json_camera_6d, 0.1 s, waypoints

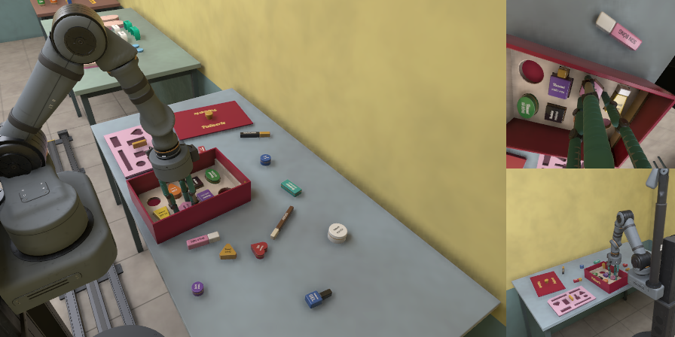R -193 107 1015, 10 75 65, 8 65 -76, 46. Base. Camera 755, 0 -78 -63
{"arm": {"position": [-0.193, 0.107, 1.015], "rotation": [0.992, -0.124, -0.005, 0.077, 0.650, -0.756], "gripper": 0.046}, "base": [0.000, 0.000, 0.000]}

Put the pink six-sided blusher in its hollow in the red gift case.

{"arm": {"position": [-0.193, 0.107, 1.014], "rotation": [0.992, -0.127, 0.005, 0.086, 0.642, -0.762], "gripper": 0.056}, "base": [0.000, 0.000, 0.000]}
